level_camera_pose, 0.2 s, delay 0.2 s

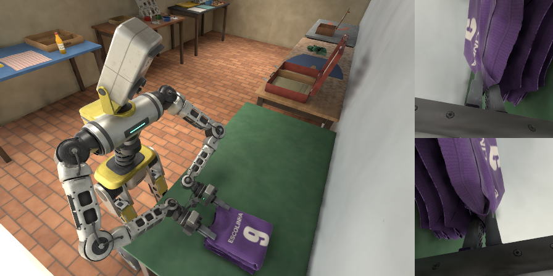R 68 871 378, 86 28 -43, 25 -96 -13, 7. L 131 871 506, 85 29 -44, -25 96 14, 6. Base. Camera 1752, 4 67 74, 100 -5 0
R517718344586528457525404487007 L533718376585529456475596514006 B500500500

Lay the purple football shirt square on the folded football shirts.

R517717345586527457524404488001 L533717376585528456475596513000
